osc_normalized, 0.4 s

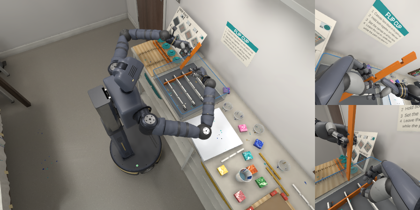R 563 9 183, -30 66 -69, 83 54 17, 18, tips 15 30 125, 23 63 125, 6 63 126, -10 40 66, -21 39 60. L 576 93 294, -2 -95 -31, -97 -6 23, 2, tips 15 -38 124, 24 -54 125, 7 -56 125, -10 -43 56, -22 -42 51. Base. Camera -105 -642 1274, 24 43 -87, 87 -50 0

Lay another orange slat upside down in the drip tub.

[0.016, -0.276, 0.197, 0.348, 0.368, -0.424, 0.63, 0.000, 0.000, 0.000, 0.000, 0.000, 0.000, 0.000, 0.000, 0.000, 0.000, 0.000, 0.000, 0.000, 0.000, 0.000, 0.056, -0.463, 0.021, -0.417, 0.138, 0.029, 1.00, 0.000, 0.000, 0.000, 0.000, 0.000, 0.000, 0.000, 0.000, 0.000, 0.000, 0.000, 0.000, 0.000, 0.000, 0.000, 0.000, 0.000, 0.000]
